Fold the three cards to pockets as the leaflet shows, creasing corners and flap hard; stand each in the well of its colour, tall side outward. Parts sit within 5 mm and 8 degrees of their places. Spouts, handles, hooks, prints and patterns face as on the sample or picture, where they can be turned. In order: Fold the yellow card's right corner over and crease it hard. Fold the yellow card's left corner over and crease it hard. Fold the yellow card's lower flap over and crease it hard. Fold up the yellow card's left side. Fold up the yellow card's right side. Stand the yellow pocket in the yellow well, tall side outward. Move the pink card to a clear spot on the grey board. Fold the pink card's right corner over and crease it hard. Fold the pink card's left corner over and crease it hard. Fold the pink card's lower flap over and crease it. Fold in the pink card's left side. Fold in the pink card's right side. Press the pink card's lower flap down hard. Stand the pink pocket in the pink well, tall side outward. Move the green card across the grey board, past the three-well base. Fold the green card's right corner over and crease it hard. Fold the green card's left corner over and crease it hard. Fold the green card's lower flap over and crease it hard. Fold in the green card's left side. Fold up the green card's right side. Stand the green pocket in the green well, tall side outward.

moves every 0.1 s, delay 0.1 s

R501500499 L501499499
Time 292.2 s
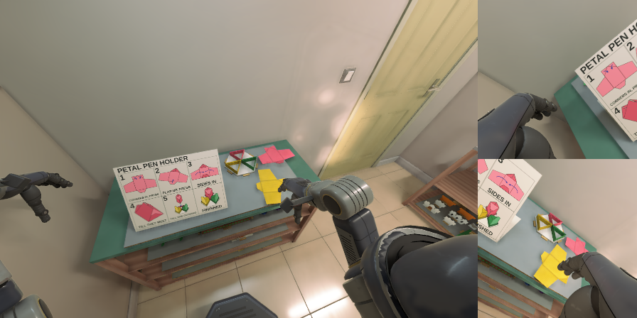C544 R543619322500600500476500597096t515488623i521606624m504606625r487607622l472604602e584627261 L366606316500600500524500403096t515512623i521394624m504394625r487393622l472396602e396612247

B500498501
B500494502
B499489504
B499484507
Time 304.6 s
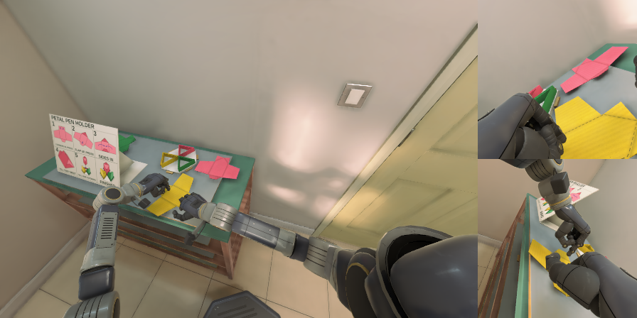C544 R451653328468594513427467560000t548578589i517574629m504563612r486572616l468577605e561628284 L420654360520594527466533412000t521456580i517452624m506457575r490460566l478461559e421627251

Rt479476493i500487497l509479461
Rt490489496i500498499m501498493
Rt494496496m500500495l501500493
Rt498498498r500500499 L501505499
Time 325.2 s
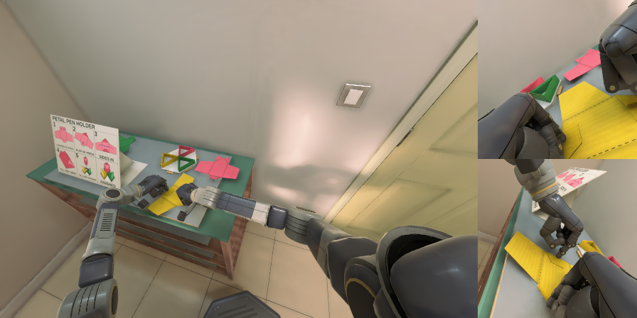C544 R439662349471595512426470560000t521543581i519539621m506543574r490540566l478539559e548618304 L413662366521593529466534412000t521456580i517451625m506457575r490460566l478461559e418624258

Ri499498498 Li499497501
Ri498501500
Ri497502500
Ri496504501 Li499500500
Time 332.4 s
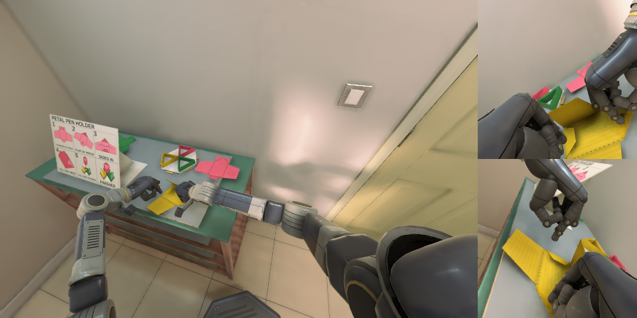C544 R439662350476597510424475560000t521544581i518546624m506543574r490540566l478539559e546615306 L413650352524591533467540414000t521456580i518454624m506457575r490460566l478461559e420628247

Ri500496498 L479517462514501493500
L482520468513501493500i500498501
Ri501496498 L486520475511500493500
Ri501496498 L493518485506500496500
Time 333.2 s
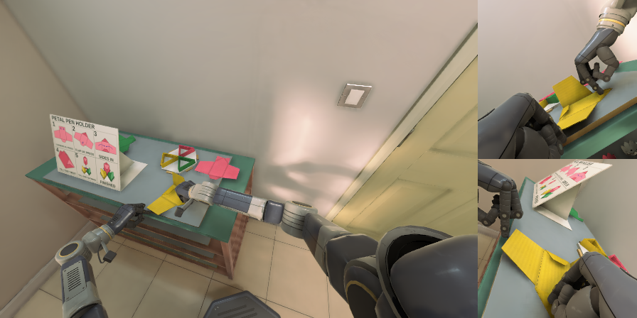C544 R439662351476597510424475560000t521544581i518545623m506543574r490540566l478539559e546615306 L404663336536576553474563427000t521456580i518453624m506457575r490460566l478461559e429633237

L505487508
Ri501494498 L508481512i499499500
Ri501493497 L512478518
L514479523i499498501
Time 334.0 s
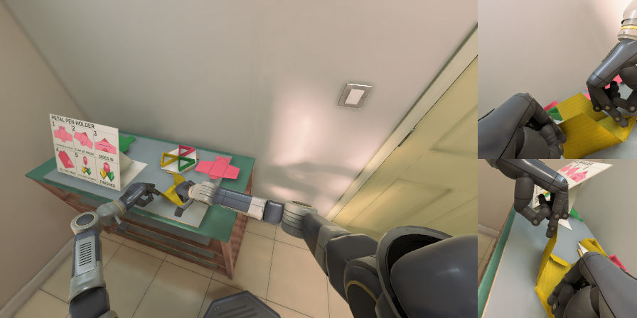C544 R439661351476597510424475560000t521544581i518542622m506543574r490540566l478539559e546615306 L413650353534581548472558423000t521456580i517452624m506457575r490460566l478461559e425631242

L516507526487499508500i499498500
Ri500499499 L514512521486500508500
Ri500499499 L510512516488499507500i499497501
Ri499500499 L505507508494499504500i499496501
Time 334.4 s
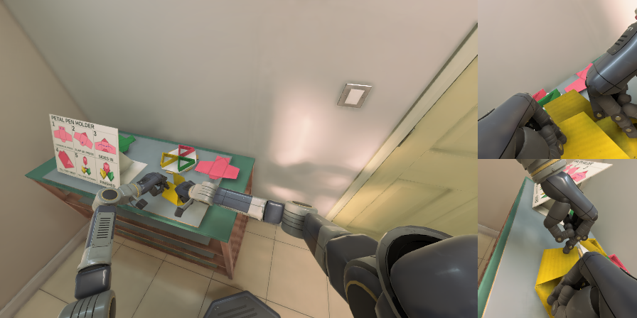C544 R438661350476597510424475560000t521543581i518543623m506543574r490540566l478539559e546615306 L419654363523593530466537413000t521456580i517454624m506457575r490460566l478461559e419626252

Ri499501500
L501499499500500500500i499496501
hold
Ri500499500 L500500500
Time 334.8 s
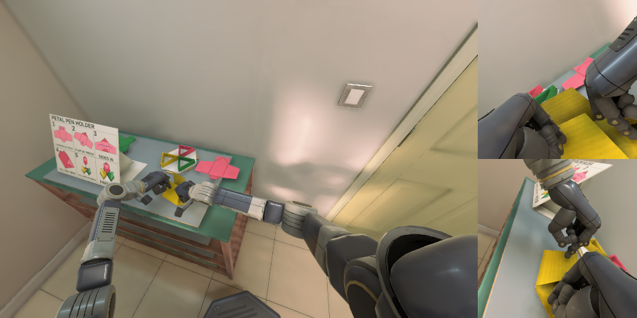C544 R439661350476597510424475560000t521544581i518544622m506543574r490540566l478539559e546615306 L420655364521594527466533412000t521456580i517453624m506457575r490460566l478461559e418625255

Ri500498499
hold
Ri500498499 L494496503i499496501
Ri500497499 L480489511i499495501
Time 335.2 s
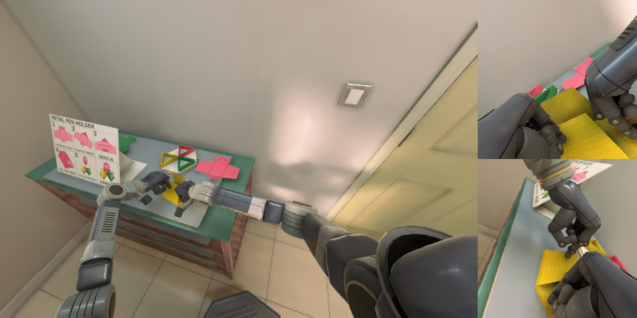C544 R439661350476597510424475560000t521544581i518543622m506543574r490540566l478539559e546615306 L419655364521594527466533412000t521456580i517453624m506457575r490460566l478461559e418625255

L470482518i499497501
Ri500497498 L467476520i500498501
L474478516i500499500
L488488507i500501500
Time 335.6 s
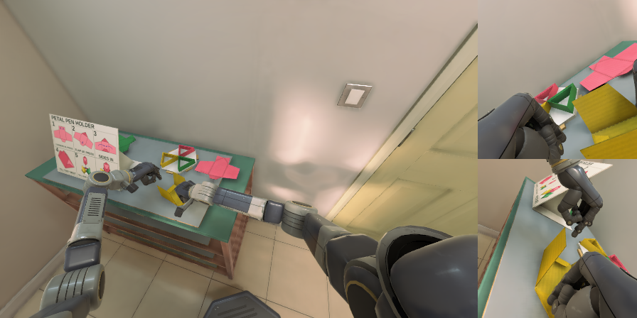C544 R439661350476597510424475560000t521544581i518542622m506543574r490540566l478539559e546615306 L406647372521594527466533412000t521456580i517451625m506457575r490460566l478461559e411616263

R503500497i500497499
R503489497i500498499e502494506 Li500501500
R502475498i500497499
R503466497i499505502
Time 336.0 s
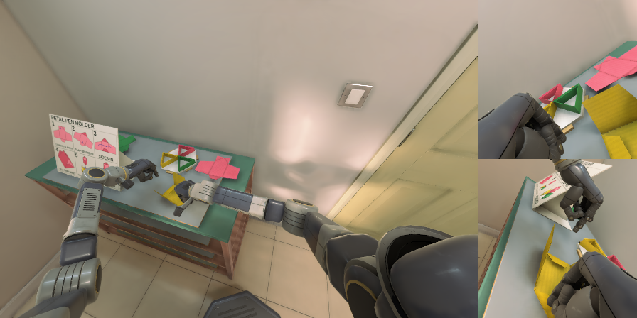C544 R439658350477597510424476560000t521544581i519540621m506543574r490540566l478539559e547614307 L405645373521594527466533412000t521456580i517452625m506457575r490460566l478461559e410614265

R504465492i499507504
R506466489i499507503
R506473490
R503487494
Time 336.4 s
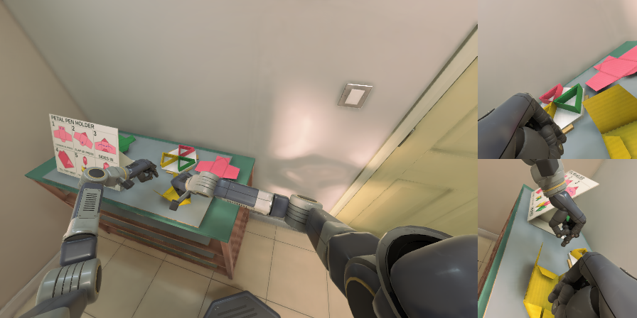C544 R441643346477597510424476560000t521544581i518547624m506543574r490540566l478539559e549612309 L404645373521594527466533412000t521456580i517452624m506457575r490460566l478461559e410614265

Ri500499500
hold
Ri499500500
Ri500501500 B500500501
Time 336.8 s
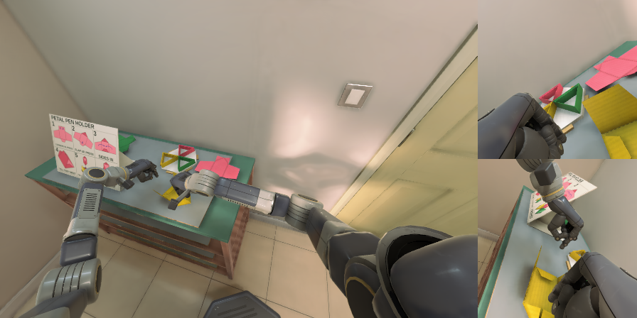C544 R441642346477597510424476560000t521544581i518547624m506543574r490540566l478539559e549611309 L405646373521594527466533412000t521456580i517452624m506457575r490460566l478461559e410614265

B500497506
B499493512
Ri500502501 B498489519
B498486526
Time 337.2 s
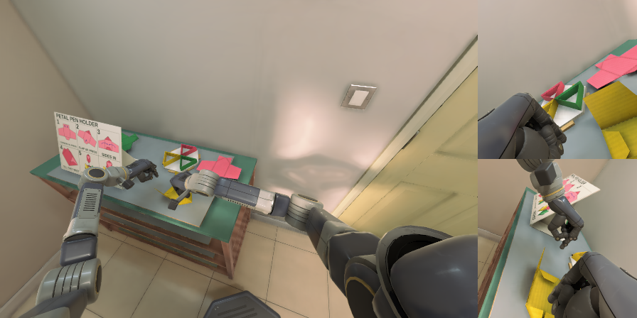C544 R441642346477597510424476560000t521544580i518546624m506543574r490540566l478539559e550611309 L405646373521594527466533412000t521456580i517452624m506457575r490460566l478461559e410614266

B498482533
Ri499501500 B497479538
B497475544
B497472550
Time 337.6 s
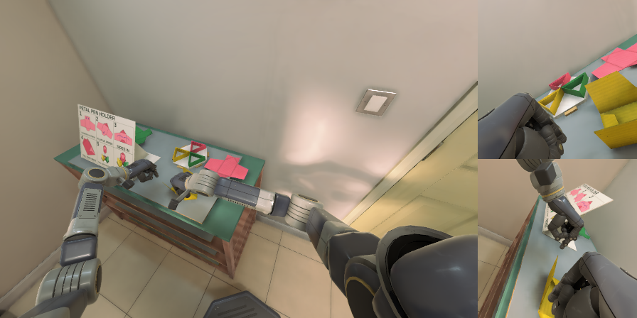C544 R441642346477597510424476560000t521544580i517547624m506543574r490540566l478539559e550611308 L405646373521594527466533412000t521456580i517452624m506457575r490460566l478461559e409614267

B497470555
B497467560
B497464565
B496462569
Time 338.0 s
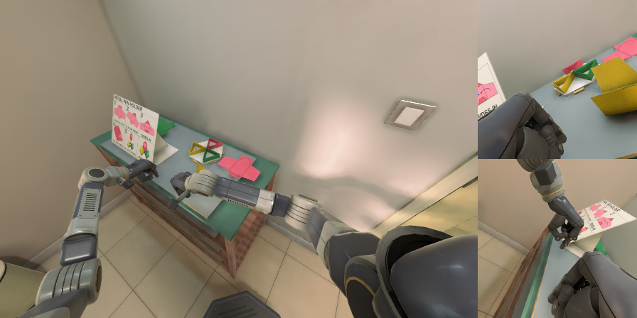C544 R441642346477597510424476560000t521544581i518546624m506543574r490540566l478539559e550611308 L405646373521594527466533412000t521456580i517452624m506457575r490460566l478461559e409614268

B496461571
B496459574
B496457577
B496456580
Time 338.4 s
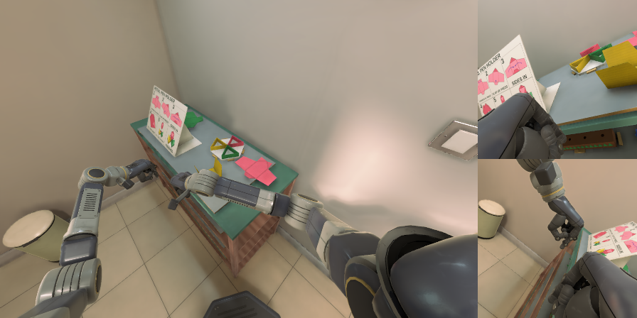C544 R441642346477597510424476560000t521544581i518546624m506543574r490540566l478539559e550611308 L405645373521594527466533412000t521456580i517452624m506457575r490460566l478461559e409614268

B497455581
B497455581
B496455582
B496455582
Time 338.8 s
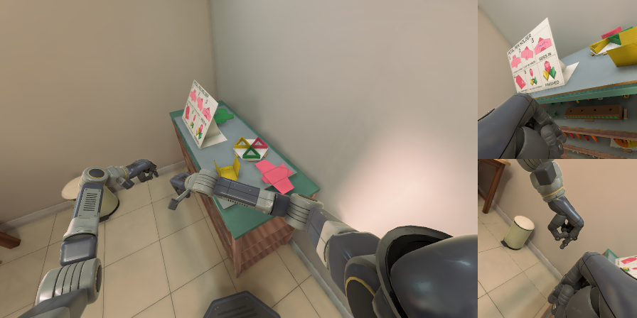C544 R441642346477597510424476560000t521544581i518546624m506543574r490540566l478539559e549611308 L404645373521594527466533412000t521456580i517452624m506457575r490460566l478461559e408614268

B496455581
B497456579
B497458576
B496459574
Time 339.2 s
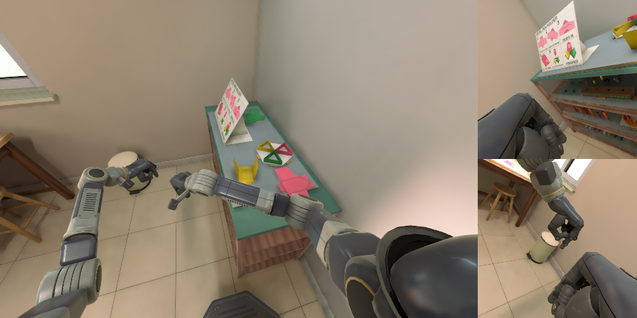C544 R441642346477597510424476560000t521544581i518546624m506543574r490540566l478539559e549611308 L404645373521594527466533412000t521456580i517452624m506457575r490460566l478461559e408614268

B496461571
B497463568
B497465564
B496467559
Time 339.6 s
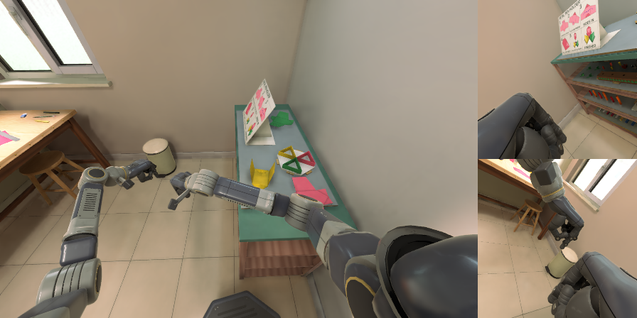C544 R441642346477597510424476560000t521544581i518546624m506543574r490540566l478539559e549611308 L404645373521594527466533412000t521456580i517452624m506457575r490460566l478461559e409614268

B496470554
L501498499 B497473549
B498476544
B498479537
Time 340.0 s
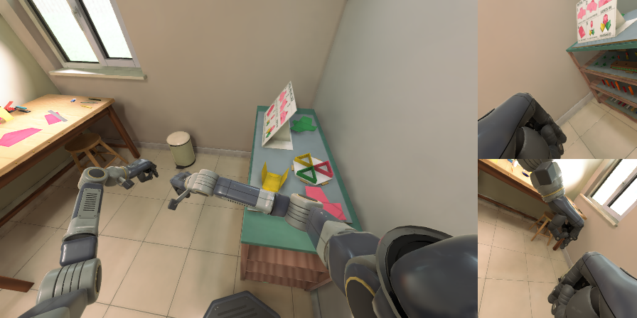C544 R441642346477597510424476560000t521544581i518546624m506543574r490540566l478539559e549611309 L404645373521594527466533412000t521456580i517452624m506457575r490460566l478461559e409614267

B498483531
B498487525
B498490518
B499494511
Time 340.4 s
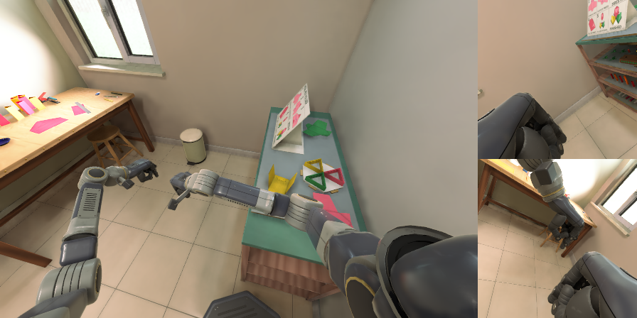C544 R441642346477597510424476560000t521544581i518546624m506543574r490540566l478539559e549611309 L404645373521594527466533412000t521456580i517452624m506457575r490460566l478461559e409614266

hold
hold
hold
hold
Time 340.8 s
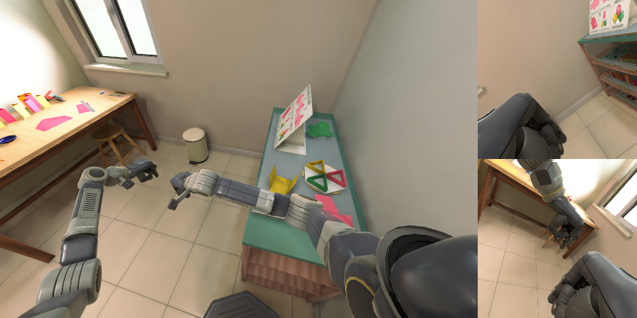C544 R441642346477597510424476560000t521544581i518546624m506543574r490540566l478539559e549611309 L405645373521594527466533412000t521456580i517452624m506457575r490460566l478461559e410614265

hold
hold
hold
hold
Rt500501501i499504501
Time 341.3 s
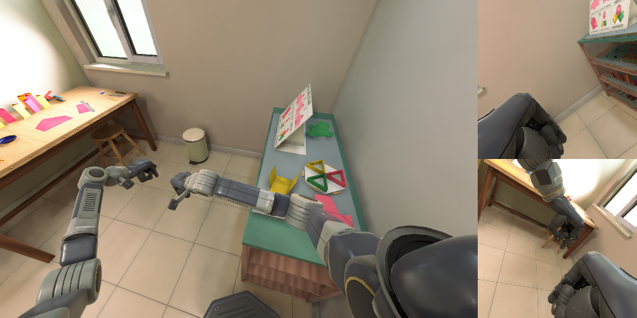C544 R441642346477597510424476560000t521544581i518546624m506543574r490540566l478539559e549611309 L404645373521594527466533412000t521456580i517452624m506457575r490460566l478461559e410614265

Rt500500513i498517504m500501509
Rt497485536i501538505m499512532
Rt494457542i504551501m499534546l501500500
Rt495446529i506542499m500554540
Rt498462510i505524497m501550520
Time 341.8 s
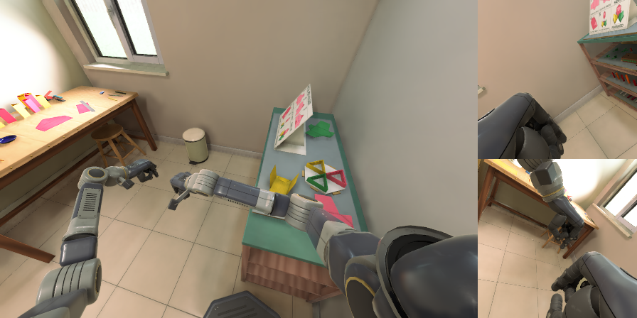C544 R441642346477597510424476560018t518531614i518576629m505553606r490540566l478539559e549611309 L404645373521594527466533412000t521456580i517452624m506457575r490460566l478461559e410614265

Rt500481499i504516496m501532504
Rt500493498m501514499
Ri501506498
Rt499502500i500499500m500498500
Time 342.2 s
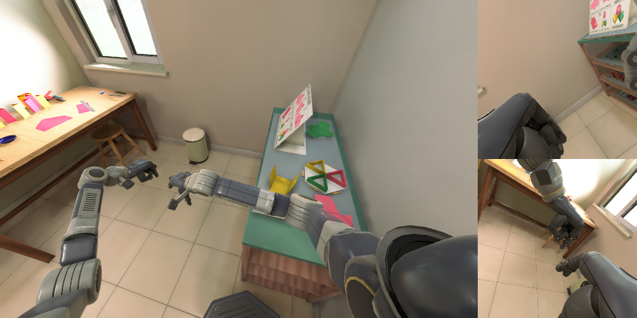C544 R441642346477597510424476560096t516491624i524604625m506604625r490540566l478539559e549611309 L405645373521594527466533412000t521456580i517452624m506457575r490460566l478461559e410614265

R512499501503499495500t500512501i500489501m500488500
R528499503507498489500t500515501i500489500m500487500
R540499505509498485500t500513500i500492499m500488500
R546499507509498484500t500511500i500492499m500488500e524493504
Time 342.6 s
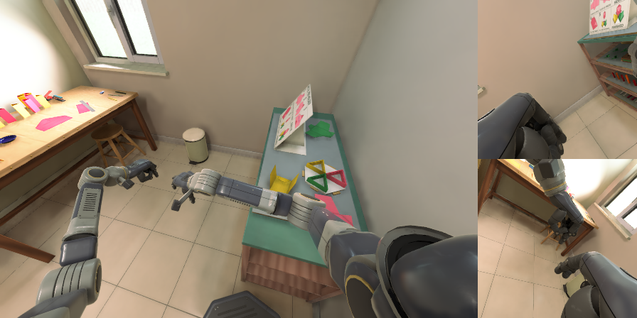C544 R447642347485598514421479558081t515499625i524594626m506595625r490540566l478539559e552611310 L405645373521594527466533412000t521456580i517452624m506457575r490460566l478461559e410614265

R549500508509497485500t500513500i500488500m500488500e527492503
R550501507509497485500t500514500i500487500m500488500e528494499
R550501507510498484500t500512500i500488500m500488500e528495497
R550501507510498485500t500509500i500488500m500488500e528495496
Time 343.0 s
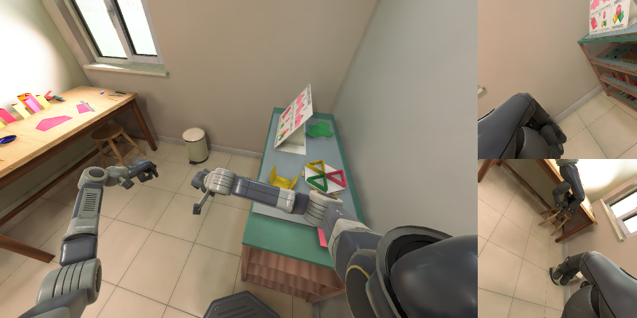C544 R469642351507596528416490553052t515514625i523582625m506581625r490540566l478539559e564609310 L404645373521594527466533412000t521456580i517452624m506457575r490460566l478461559e409614265

R549502508510498485500t500508500i500489500m500490500e529495493
R549503508511497485500t500502500i500498500m500499500r500500499e529494491
R549504508511497485500t500499500i500499500m500499500r500501500e531494489
R550505508511498486500t500500499i500499500m500499500r500501500e531493487
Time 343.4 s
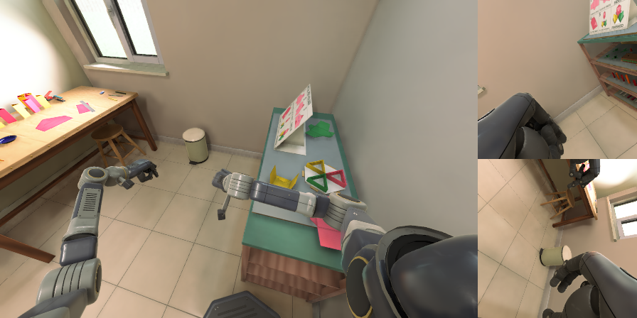C544 R492643355526586545413501549030t515524625i524570625m506569625r490540566l478539559e578607306 L404645373521594527466533412000t521456580i517452624m506457575r490460566l478461559e409614265

R549505508512498486500t500508498i500494499m500495499r500500499l501500499e531492485
R549506508512498486500t500503500i500497500m500497500r500499500l501500500e530491484
R549508509512498487500t500505499i500498499m500498499r500500499
R548511510512497487500t500497501i500501501m500500501r500500501
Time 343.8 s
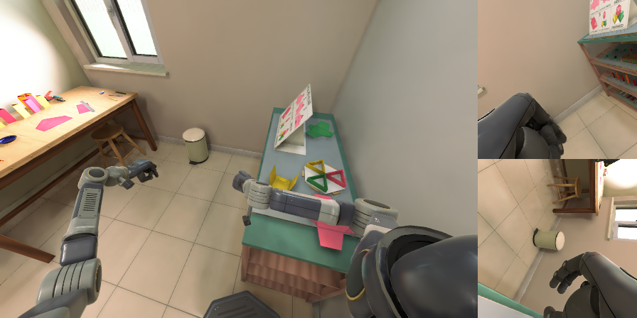C544 R514645360541569560412511547024t515528623i524567625m506567625r490540565l479539559e592603299 L404645373521594527466533412000t521456580i517452624m506457575r490460566l478461559e409614265

R540513509512497487500t500501500i500499500m500499500
R529515508513498488500t500506499i500496500m500496499r500500498l500500498
R515511504509499492500t500499500i500499500m500501500r500499500l500500501
R505504501i500501500r500500501l500500501
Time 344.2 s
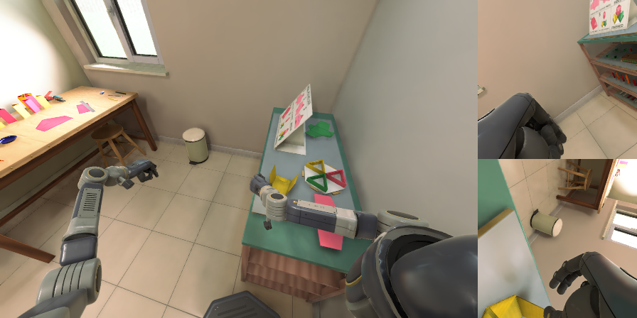C544 R532650365550547573413519546022t515528624i524566625m506566625r490540566l479539559e600602290 L404645373521594527466533412000t521456580i517452624m506457575r490460566l478461559e409614265

R500500499501500499500t500496501m500503501r500500501
hold
hold
hold
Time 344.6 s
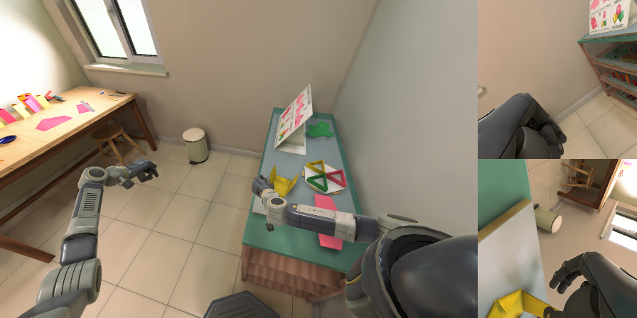C544 R533651365551543575414521547026t515526624i524567625m506567625r490540566l479539560e601603289 L404645373521594527466533412000t521456580i517452624m506457575r490460566l478461559e409614265

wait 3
R500499499
hold
hold
R507504508499499499500
R513509516498499498500t500502500i500498500m500497500
R513509516t500505499m500498499l500500499
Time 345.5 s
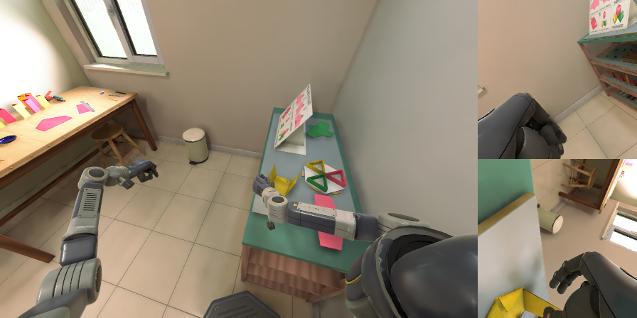C544 R535652368551543575414522546026t515527624i524567625m506567625r490540566l479539560e601602290 L404645373521594527466533412000t521456580i517452624m506457575r490460566l478461559e409614266

R510507513500500499500t500503500i500498500m500497500l501500500
R507505508t500504500i500496500m500495500l501500500
R504503505i500496500m500496500
Rt500503500i500496500m500495500
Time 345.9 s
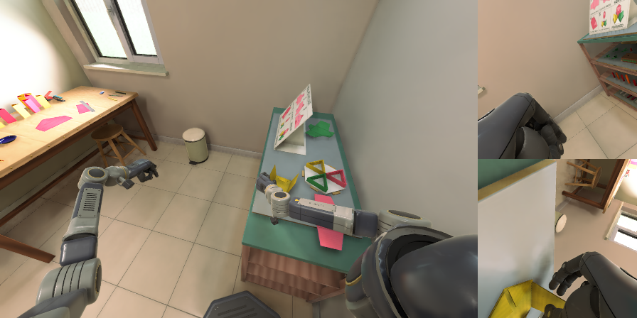C544 R539655373551543575414524546017t515531624i524564625m506563625r490540566l479539560e601601291 L404645373521594527466533412000t521456580i517452624m506457575r490460566l478461559e409614265

Rt500503500i500496500m500495500
R500499499t500503500i500496500
Rt500503500i500495500m500495500
Rt500504500i500495500m500495500
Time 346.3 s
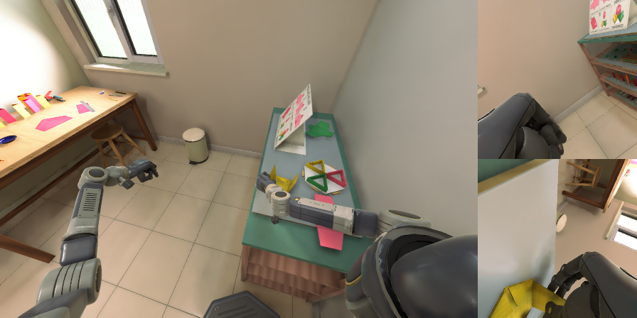C544 R539655374551543575414523546009t515534624i524559625m506557625r490540566l479539560e601601291 L404645373521594527466533412000t521456580i517452624m506457575r490460566l478461559e409614265

Ri500495500m500495500
R500498499t500504500i500495500m500495500
R500497499t499504500i500495500m500497500
R501495499t499500500i500499500m500499500
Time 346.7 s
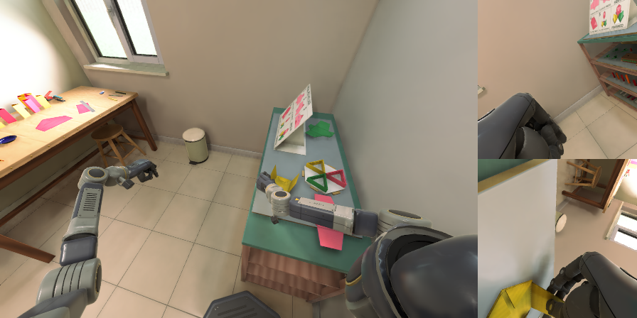C544 R539655374551543575414523546000t515537624i524553626m506552626r490540566l479539560e601601291 L404645373521594527466533412000t521456580i517452624m506457575r490460566l478461559e409614265

R501492499t500506498i499498499m500497498r500500499l500500499e502493505
R500486499t501513495i498495497m499494496r500500497l500500497
R500479499t502517493i498493496m499493495
R500474499m499493496r500500497
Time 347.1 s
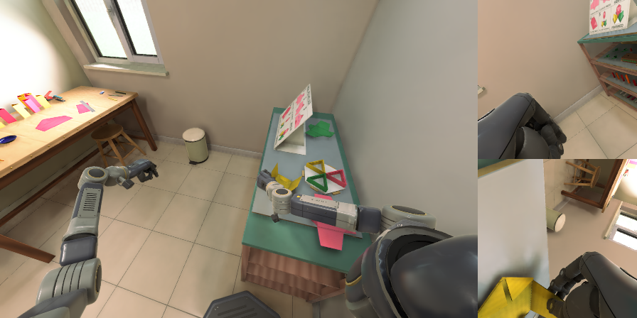C544 R539650374551543575414523546000t515539624i523552625m506551625r490540564l479539558e602598292 L404645373521594527466533412000t521456580i517452624m506457575r490460566l478461559e409614265

R500473499t502515494i498492497r500500497l501500498
R500483499m500492497l501501498
Rr500500497l501501498
Rr500500497l500500498
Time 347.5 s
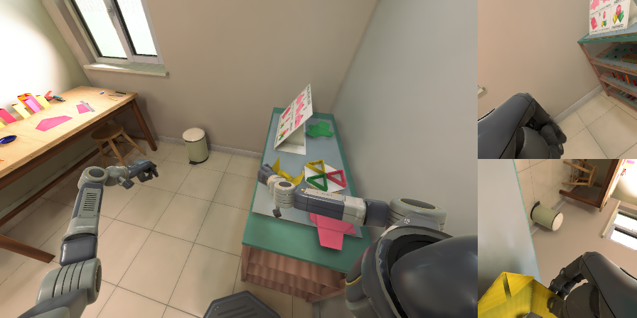C544 R539642374551543575414523546000t515540623i523552625m506551625r490540561l479540555e604593294 L404645373521594527466533412000t521456580i517452624m506457575r490460566l478461559e409614265

hold
R501498499r500501497l500500498
R501489499
R502480500
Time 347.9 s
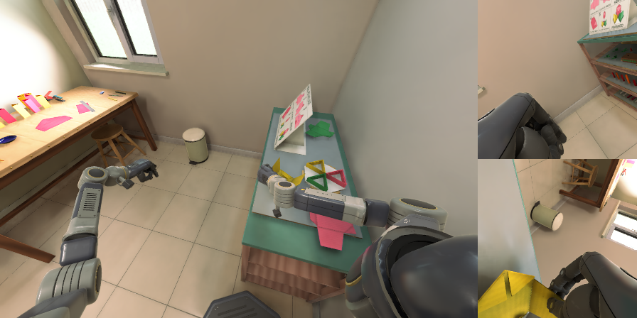C544 R539641374551543574414524546000t516540623i523552625m507550625r490540558l479540553e605593294 L404645373521594527466533412000t521456580i517452624m506457575r490460566l478461559e409614265

R505474501r499501499l500501499
R508471502e508476504
R512472504499501500500
R514473505499503501500t501515495m499492496r500502499l500501499
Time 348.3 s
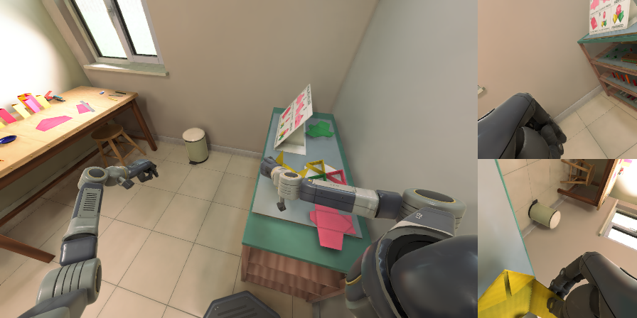C544 R542630375551543574414524546000t516540623i523552625m507550625r490541557l478541552e607585295 L404645373521594527466533412000t521456580i517452624m506457575r490460566l478461559e409614265

R515474506497508504500
R516474507495513506500
R517475508494515507500
R519477509494516508500
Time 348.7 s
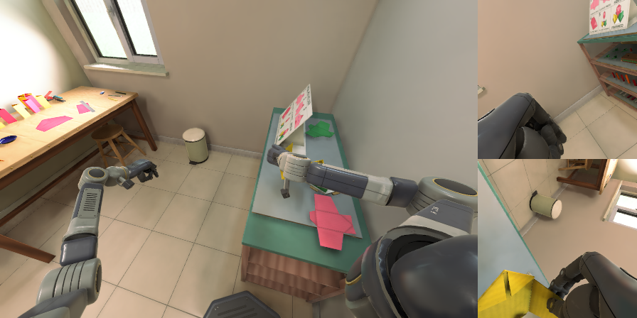C544 R549619378558551564420521556000t515540624i523552625m507550625r490543556l478542551e610577296 L404645373521594527466533412000t521456580i517452624m506457575r490460566l478461559e409614265

R521478510495516508500e499486506
R522479510496515508500e499486505
R523481510496515508500
R524482510496516508500
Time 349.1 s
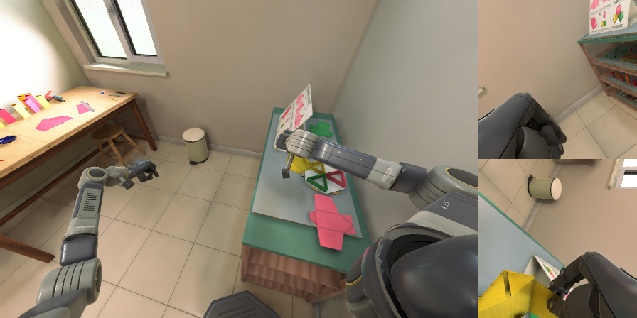C544 R559610382564563544433517573000t515540624i523552625m507550625r490543556l478542551e609571298 L404645373521594527466533412000t521456580i517452624m506457575r490460566l478461559e409614265

R525483510497516509500
R525484510498515509500
R526486510499515509500
R527487511499516509500e499496502
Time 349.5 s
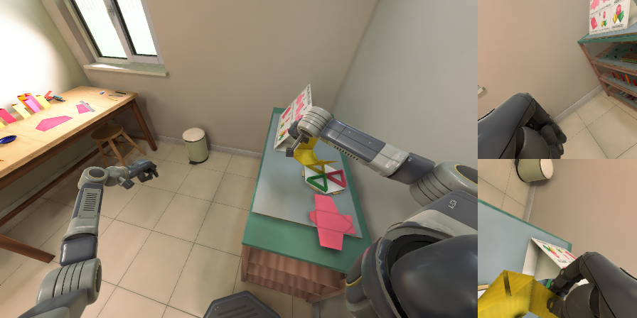C544 R570603386563574526450512586000t515540624i523552625m507550625r490543556l478542551e609568299 L404645373521594527466533412000t521456580i517452624m506457575r490460566l478461559e409614265

R528488511500516509500e499494502
R527488510500515509500
R528489510501515509500
R528491511502515509500
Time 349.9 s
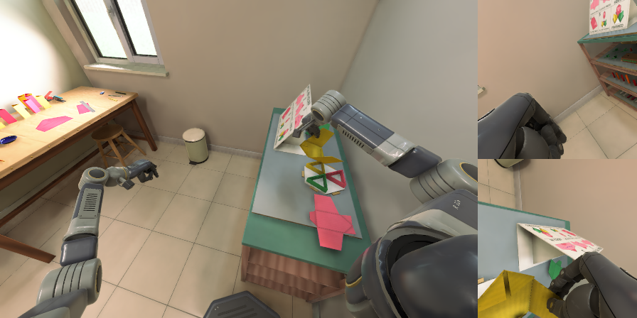C544 R582599391555583511471507595000t515540624i523552625m507550625r490543556l478542551e609567300 L404646373521594527466533412000t521456580i517452624m506457575r490460566l478461559e409614265

R529493511502516509500t501515494i499493497m498492495
R529494510503516509500
R529495510504515508500e498498503
R529497510504515508500e498497503
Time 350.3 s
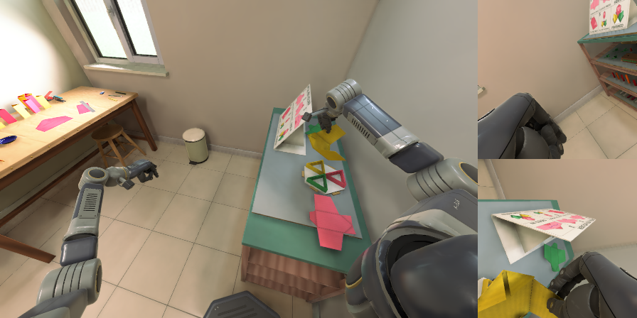C544 R595597396544590501495501600000t515540624i524552625m505550625r490543556l478542551e608567301 L404646373521594527466533412000t521456580i517452624m506457575r490460566l478461559e409614265

R529499510504515508500
R528501510505515508500
R528504509506515507500
R528506509506515507500
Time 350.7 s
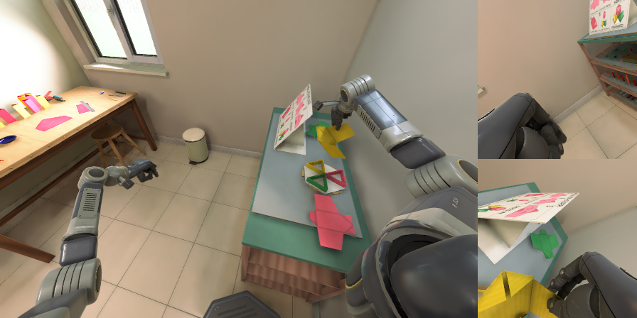C544 R607596401532595498518496598000t515540624i524552625m505550625r490543556l478542551e607567302 L404645373521594527466533412000t521456580i517452624m506457575r490460566l478461559e409614265

R527510508506515507500
R525514507507515506500
R522518506508516506500e496508504
R518521505508516505500e496508503
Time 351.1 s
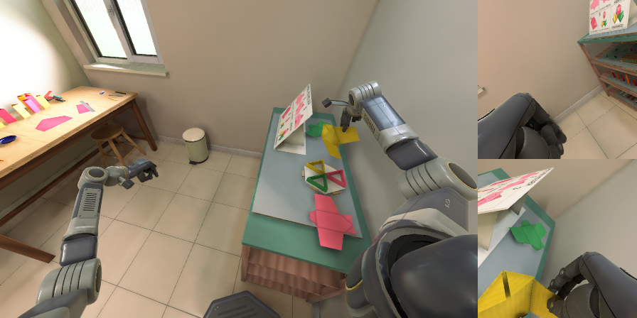C544 R619602405521598501542490590000t515540624i524552625m505550625r490543556l478542551e605570303 L404645373521594527466533412000t521456580i517452624m506457575r490460566l478461559e409614265

R513524503508515505500
R509526501509515505500
R505522500509515504500
R502516499508514503500m500493496
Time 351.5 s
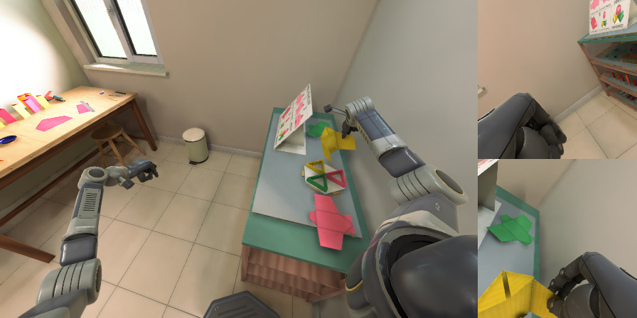C544 R624614407514599509563484576000t515540624i524552625m505550625r490543556l478542551e604575303 L404645373521594527466533412000t521456580i517452624m506457575r490460566l478461559e409614265

R499508498505509501500
R499502498502503500500
hold
hold
